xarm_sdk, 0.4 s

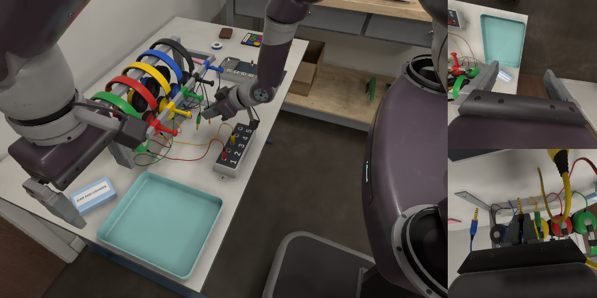R 567 -160 107, 77 3 -64, -4 100 0, 11. L 498 278 354, 0 0 -100, 0 100 0, 94. Base. Camera 254 390 673, 28 -59 -76, -91 -41 -1
right.set_servo_cartesian([566.6, -159.9, 106.6, -179.7, 50.0, -177.5])
right.set_gripper_position(100)
left.set_servo_cartesian([498.0, 278.2, 353.8, -180.0, -0.1, 180.0])
left.set_gripper_position(850)
base.move(0.0, 0.0, 0.0)

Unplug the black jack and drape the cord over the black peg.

right.set_servo_cartesian([566.2, -159.9, 106.9, -179.6, 50.0, -177.5])
right.set_gripper_position(226)
left.set_servo_cartesian([498.0, 278.3, 353.7, -179.9, -0.1, 180.0])
base.move(-0.1, 0.0, 0.0)
